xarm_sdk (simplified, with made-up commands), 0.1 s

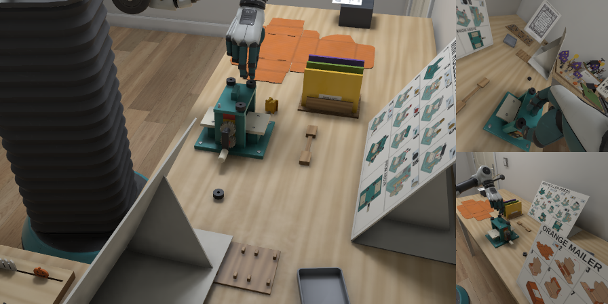R 569 -313 167, 0 -1 -100, -30 -96 1, 30, tips 15 25 124, 23 69 125, 7 70 125, -10 40 66, -22 39 60. Base. Camera 521 -1348 720, -1 79 -61, 100 0 -1
arm.set_servo_cartesian([568.6, -313.4, 166.6, 179.6, 0.1, -17.2])
arm.set_gripper_position(265)
arm.move_thumb(15.2, 24.5, 124.3)
arm.move_index(23.3, 69.2, 125.1)
arm.move_middle(6.5, 69.7, 125.4)
arm.move_ring(-10.0, 40.3, 65.8)
arm.move_little(-21.6, 38.8, 59.7)
base.move(0.0, 0.0, 0.0)

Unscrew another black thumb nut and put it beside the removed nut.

arm.set_servo_cartesian([569.6, -310.5, 162.6, 179.9, 0.1, -17.4])
arm.set_gripper_position(264)
arm.move_thumb(15.3, 24.6, 124.3)
arm.move_middle(6.5, 69.6, 125.4)
arm.move_ring(-10.0, 40.4, 66.0)
arm.move_little(-21.3, 38.8, 59.7)
base.move(-0.1, 0.0, 0.0)
